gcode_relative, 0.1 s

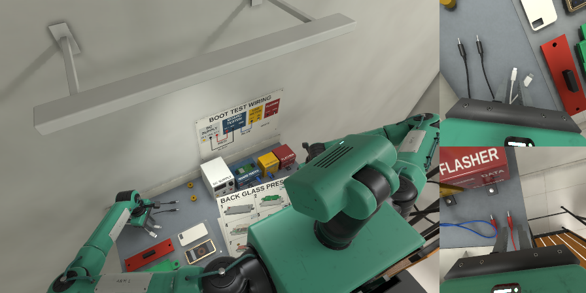R 416 -339 35, 10 -1 -99, -4 -100 0, 22. L 528 409 39, -12 -17 -98, -81 58 0, 23. Base. Camera -43 288 1108, 59 -24 -77, -43 -90 -5

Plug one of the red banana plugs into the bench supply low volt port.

T1 G91 G1 X2.3 Y1.8 Z-1.0
